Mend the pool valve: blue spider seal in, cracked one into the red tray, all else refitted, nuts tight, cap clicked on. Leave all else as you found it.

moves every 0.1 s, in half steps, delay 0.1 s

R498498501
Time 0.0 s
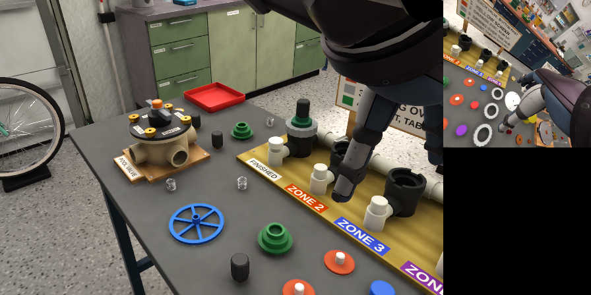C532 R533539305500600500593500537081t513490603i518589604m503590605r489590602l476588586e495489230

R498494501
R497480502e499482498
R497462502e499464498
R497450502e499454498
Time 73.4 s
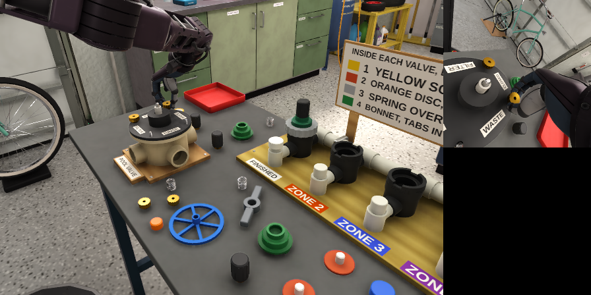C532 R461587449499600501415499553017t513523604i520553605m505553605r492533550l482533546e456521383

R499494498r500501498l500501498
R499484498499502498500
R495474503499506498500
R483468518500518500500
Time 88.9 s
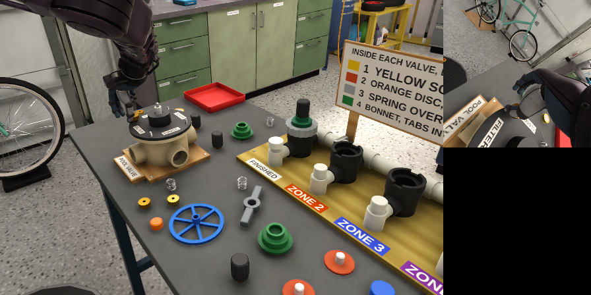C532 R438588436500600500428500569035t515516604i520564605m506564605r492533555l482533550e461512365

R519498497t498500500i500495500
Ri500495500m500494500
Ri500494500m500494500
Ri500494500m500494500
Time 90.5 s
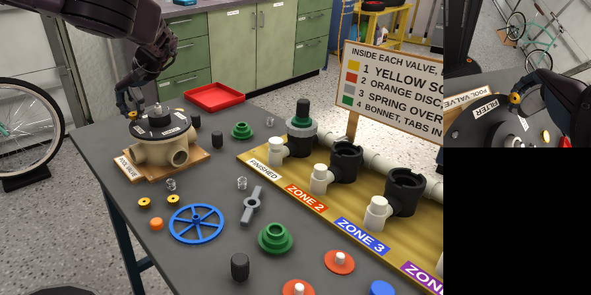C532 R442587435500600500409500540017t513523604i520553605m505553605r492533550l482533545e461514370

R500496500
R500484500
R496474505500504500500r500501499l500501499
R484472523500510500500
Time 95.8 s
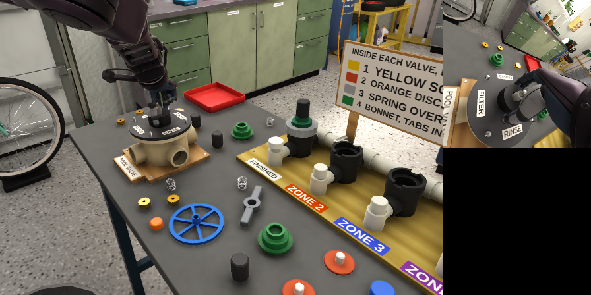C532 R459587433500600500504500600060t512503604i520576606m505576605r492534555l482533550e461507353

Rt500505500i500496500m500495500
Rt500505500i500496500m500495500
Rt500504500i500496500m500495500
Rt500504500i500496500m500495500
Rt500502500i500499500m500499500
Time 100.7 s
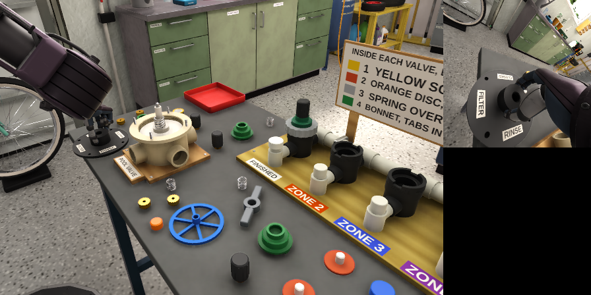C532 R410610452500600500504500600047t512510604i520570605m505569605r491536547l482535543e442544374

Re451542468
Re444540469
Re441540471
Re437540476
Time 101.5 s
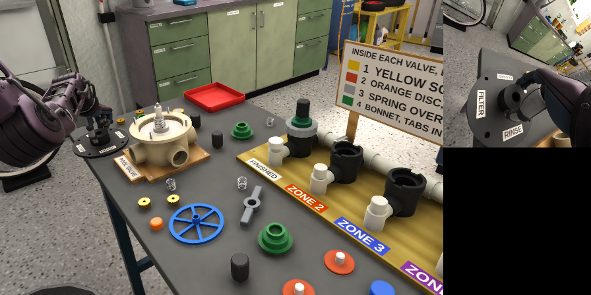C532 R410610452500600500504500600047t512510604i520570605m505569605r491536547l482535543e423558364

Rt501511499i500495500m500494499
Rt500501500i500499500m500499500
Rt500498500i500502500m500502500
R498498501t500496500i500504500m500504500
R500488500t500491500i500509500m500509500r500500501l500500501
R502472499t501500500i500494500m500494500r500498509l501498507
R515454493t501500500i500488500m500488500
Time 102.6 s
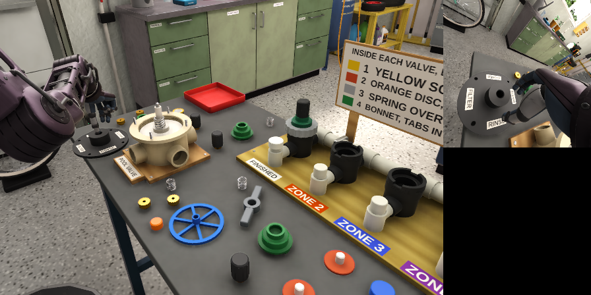C532 R417598449500600501503499600047t513504605i520564606m505563606r491534556l482533550e430553360

R580442470t500505500i500496500m500497500r500499500
R584444467500498500500t500512500i500497500
R583448466500496500500t500503500i500499500m500499500
R584454465t500508499i499496499m500496498r500500499l500500499
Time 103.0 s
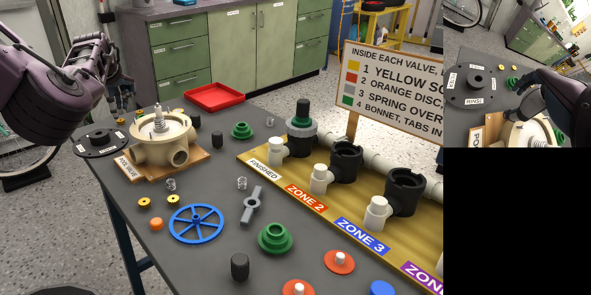C532 R434585443500600500502500600038t513510605i520560605m505560605r491534556l482533550e442541353

R587460465500498500500t500505500i500499500m500499500r500501500l501500500
R581474467l501500500
R571488471499498498500t500503500i500500501m500500501
R549508480t500508499i500497500m500497499r500500498l500500499
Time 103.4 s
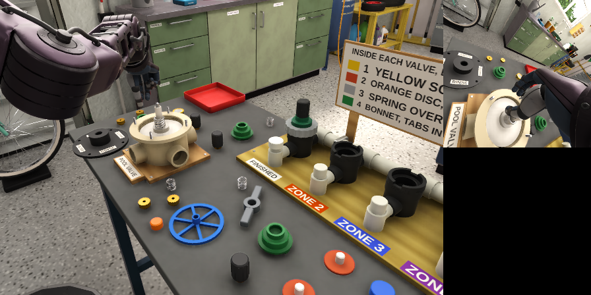C532 R451577435500600500500500600029t513517604i520559605m505559605r491534556l482533550e449529346

R525526491t500501500i500501500m500501500r500499500l499500500
R508530497500500500500
R498524501t500503500i500495500m500496500r500500501l500500501
R496514500i500495500m500495500
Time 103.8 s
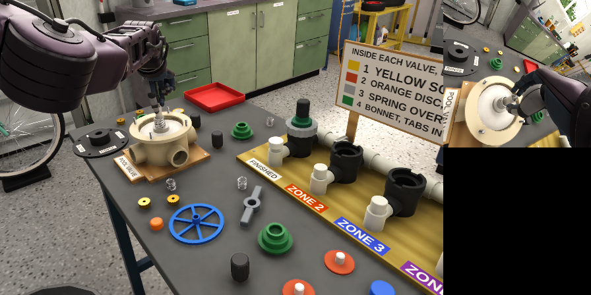C532 R459581432500600500499500600026t513520604i520559605m505559605r491533555l482533550e450527345

Ri500495500
Rt500504500i500494500m500495500
Rm500495500
Rt499503500i500494500m500495500
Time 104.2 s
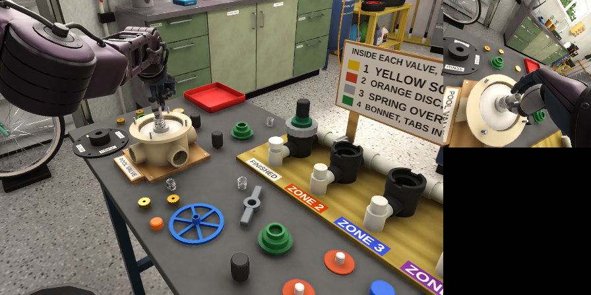C532 R458583432500600500499500600016t513525604i520553606m505553605r491534556l482533550e449528345

Rt499503500i500499499m500501500
Rt500504500
R499492498t500502500i499496499m500497499
R500480500t501506498i499493499m500493498r500500498l500500499
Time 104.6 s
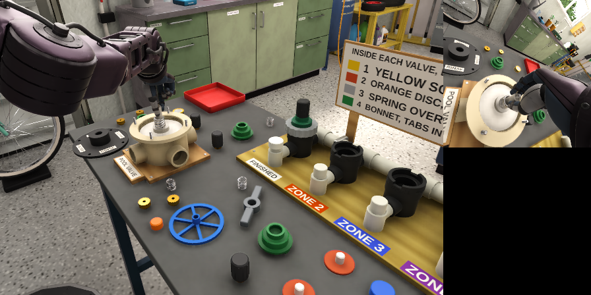C532 R458583432500600500499500600011t513528605i520551605m505553605r491534556l482533550e449528345

R498460501t501507498i498491498l501500498
R498442501t501509497i498491497m500493497r500500497
R497432499t501510496l501501498
R499430498t501512496m500493497r500500498l501500498
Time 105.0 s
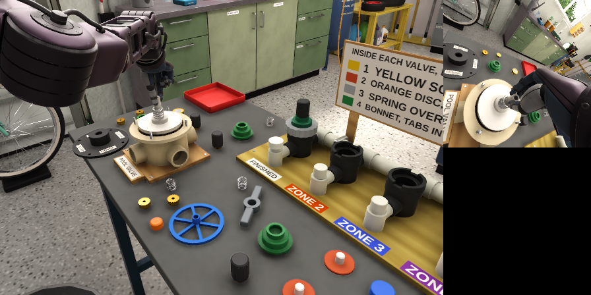C532 R458574433500600500499500600009t513528604i520548606m505550605r492534553l482533548e451525344

R499430498r500500498
R502432499r500500498l500500498
R513442487m499494497r500500498l500500498
R533460467
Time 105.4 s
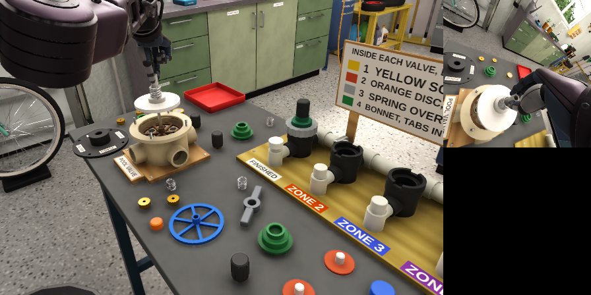C532 R459561432500600500499500600008t513528604i520548606m506550605r492534551l482533546e453519343

R551486446r500500498l500500498
R564510433
R569528429
R569544429r500501498l500501499
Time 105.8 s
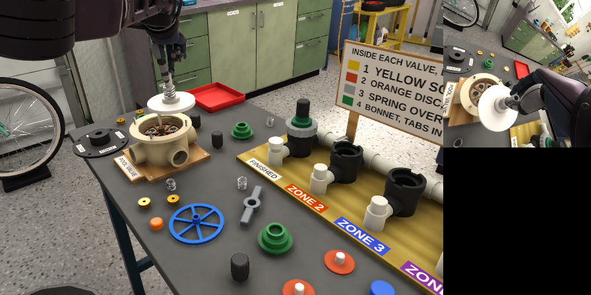C532 R470559420500600500499500600008t513528604i520548606m505550605r492533549l482533544e454509335

R564558437
R557570444
R544582455
R532592465
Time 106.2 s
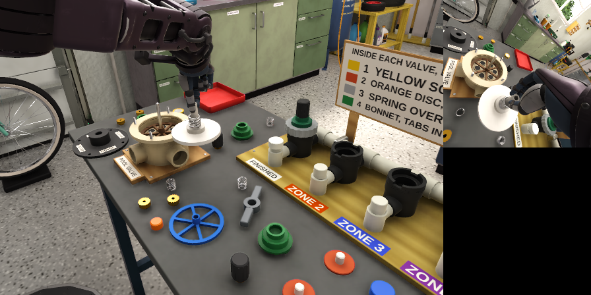C532 R484572408500600500499500600008t513528604i520548606m505550605r492534548l482534543e452508332

R518596479
R505594492
R497580499
R497560502t500512496r500501500l500501499
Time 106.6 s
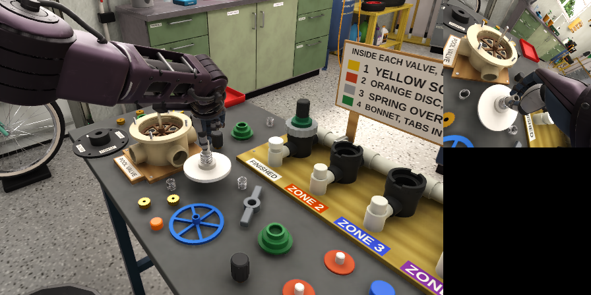C532 R487592404500600500499500600008t513528604i520548606m505550605r492534548l482534543e449520335

R498538501
R498524501
R498512501
Rr499501499
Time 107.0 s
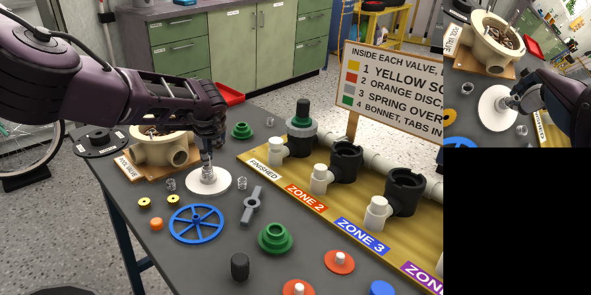C532 R487600404500600500499500600008t512528604i520548605m505550605r492535547l482535542e447527339

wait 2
Rt501506498i499497499m500497499
Rt500501500i500500501m500500501r501499501
Rt500498500i500502500m500502500
R498498501t500496500i500504500m500504500
R498488501t500491500i501512499m500509499r500500502l500500501
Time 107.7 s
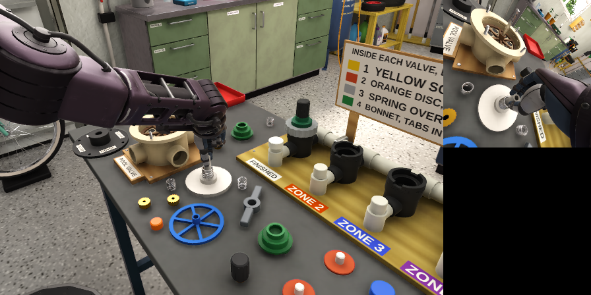C532 R487600404500600500499500600011t512527604i520550606m505551606r492535548l482535542e447528339

R497472502t500491500i500512499m500510500l500499502
R493446507500506500500t500495500i500508499m500506500r500499505l501498505
R485426514500512500500i499502500r500499503l500499503
R472418527500516500500i500499500m500499500l501498503
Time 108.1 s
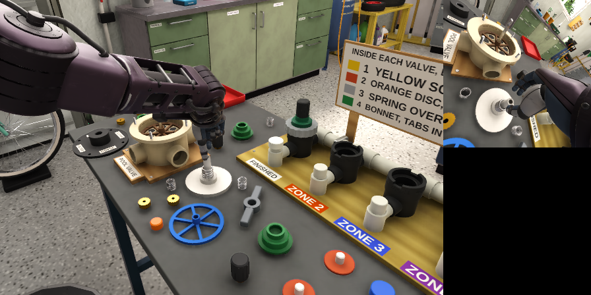C532 R487593405500600500502500600029t512519604i520561605m505560605r492534551l482533546e448524337

R457418540500518500500r500500502l501499502
R443426556501520502500i500499500l501499502
R434438564501522502500
R429458570501522502500r500500502l500500501
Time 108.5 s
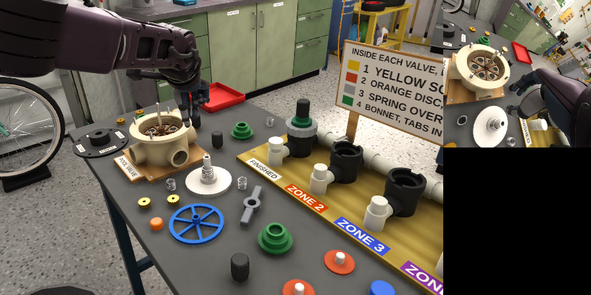C532 R478577413500600500515500599028t512519604i520560605m505560605r492534553l483532548e451512332

R428480573500522500500l500500501
R431510571500522500500
R439538563500522500500l500500501
R452566548501520502500
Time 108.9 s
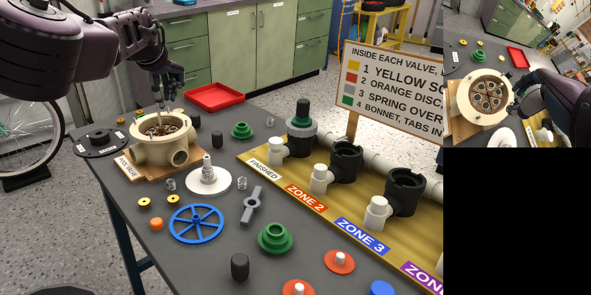C532 R464575427500600500529500596028t512519604i520560605m505559605r492534555l482532549e451520338

R469582530500518500500
R484580513500514500500
R493564504
R498544501l500501500
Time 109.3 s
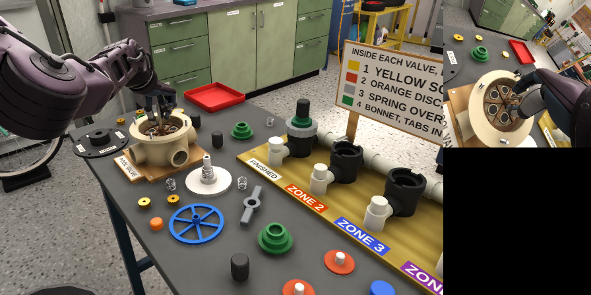C532 R458591433500600500540500592028t512519604i520560605m505559605r492534555l482532550e444536345

R500528500t500504500i500496500m500495500
R500514500
Rt500504500i500495500m500495500
Rt500504500i500495500m500495500
